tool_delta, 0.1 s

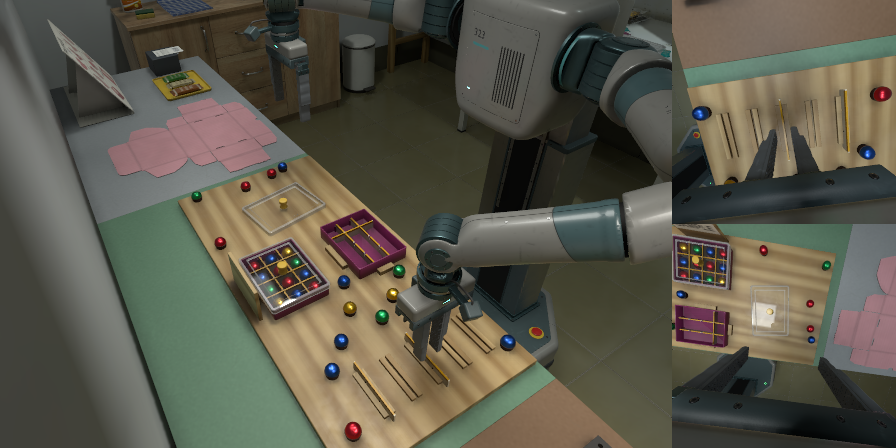R -126 525 1089, 0 100 0, -52 0 85, 128. L 146 732 515, 0 100 0, -85 0 -52, 26. Base. Camera 791, -2 64 77, 100 3 0

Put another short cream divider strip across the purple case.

R500500500500500500500 L500501520 B500500500
